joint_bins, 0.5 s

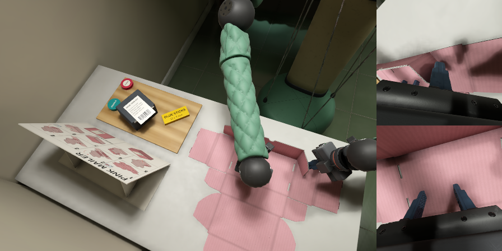R joints 48 11 -62 56 57 -97 29, 820 -51 817, -34 -5 -94, -15 99 0, 60. L joints 37 37 -63 93 62 -64 20, 720 110 843, 6 -37 -93, 43 84 -31, 0. Torso joints 930. Base. Camera 1110 -48 1671, -34 -31 -89, -53 84 -9

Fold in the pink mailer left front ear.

128 128 128 129 128 128 129 139 124 108 134 123 114 119 209 0 128 128 128 128
